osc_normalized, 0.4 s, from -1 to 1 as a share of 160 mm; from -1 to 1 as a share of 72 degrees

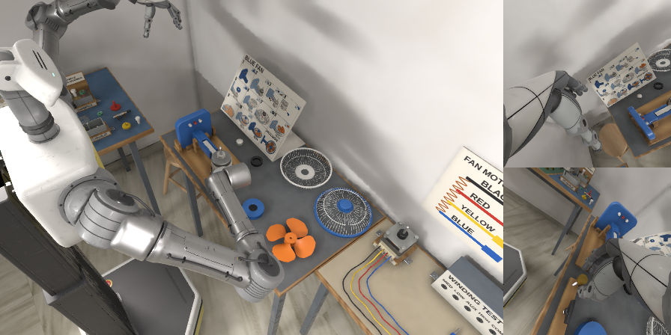R 467 -45 878, 0 0 -100, 9 100 0, 36, tips 14 25 134, 25 77 135, 6 77 135, -12 77 131. L 529 384 1314, 0 0 -100, -100 0 0, 104, tips 9 10 133, 25 -112 135, 7 -113 135, -11 -113 131. Base. Camera 103 -728 1959, 38 51 -77, 81 -58 1

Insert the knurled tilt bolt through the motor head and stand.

[-0.002, 0.002, -0.052, 0.000, 0.000, 0.000, 0.32, 0.000, 0.009, -0.001, 0.000, -0.007, 0.000, 0.000, -0.007, 0.000, 0.000, -0.006, 0.000, 0.000, 0.000, 0.000, 0.000, 0.000, 0.000, -1.00, 0.000, 0.000, 0.000, 0.000, 0.000, 0.000, 0.000, 0.000, 0.000, 0.000, 0.000, 0.000, 0.000, 0.000, 0.000]
